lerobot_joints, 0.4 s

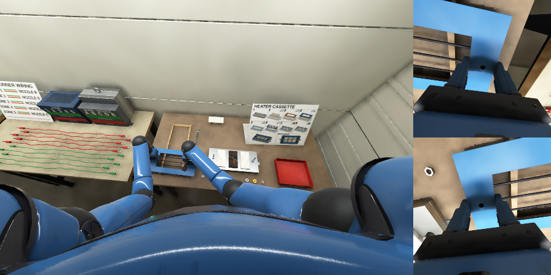R joints -38 18 68 0 -86 49, 444 65 32, 0 0 -100, 19 98 0, 49. L joints 15 12 77 1 -88 -26, 495 321 33, 1 -1 -100, 20 98 -1, 49. Torso joints 845. Base. Camera 100 -6 897, 53 -4 -85, -7 -100 0
{"right_j1.pos": -37.7, "right_j2.pos": 17.9, "right_j3.pos": 68.0, "right_j4.pos": 0.0, "right_j5.pos": -86.2, "right_j6.pos": 48.9, "right_grip.pos": 52, "left_j1.pos": 14.8, "left_j2.pos": 11.9, "left_j3.pos": 76.6, "left_j4.pos": 0.9, "left_j5.pos": -88.4, "left_j6.pos": -26.1, "left_grip.pos": 52, "t1.pos": 845.2, "forward.pos": 0.0, "left.pos": 0.0, "turn_left.pos": 0.0}

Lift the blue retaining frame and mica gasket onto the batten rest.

{"right_j1.pos": -37.5, "right_j2.pos": 17.5, "right_j3.pos": 68.5, "right_j4.pos": 0.0, "right_j5.pos": -86.1, "right_j6.pos": 48.7, "right_grip.pos": 68, "left_j1.pos": 14.6, "left_j2.pos": 12.0, "left_j3.pos": 76.5, "left_j4.pos": 0.2, "left_j5.pos": -88.4, "left_j6.pos": -25.9, "left_grip.pos": 66, "t1.pos": 845.0, "forward.pos": -0.2, "left.pos": 0.1, "turn_left.pos": 0.0}
